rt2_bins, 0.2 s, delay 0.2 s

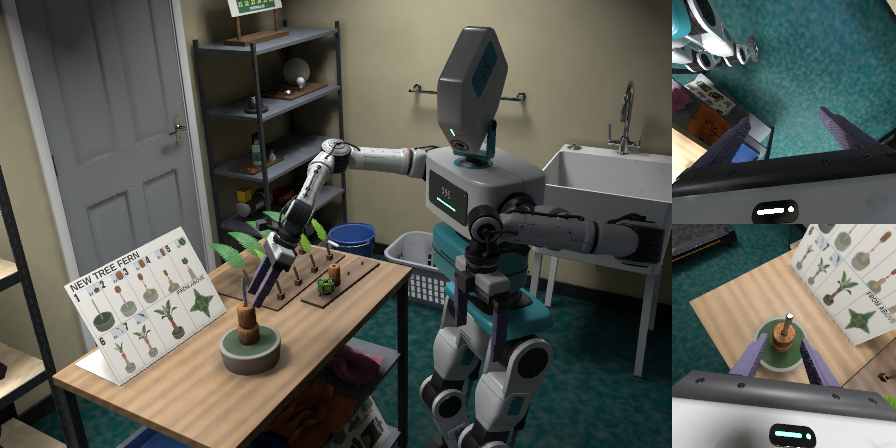R 667 -90 194, 53 -4 -85, -7 -100 0, 62. L 308 429 288, 0 0 -100, 0 100 0, 128. Base. Camera 947 1398 1069, -30 -86 -41, -94 35 -4

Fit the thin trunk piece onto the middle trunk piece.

0 96 101 125 139 146 77 148 128 128 128 128 128 128 0 128 128 128
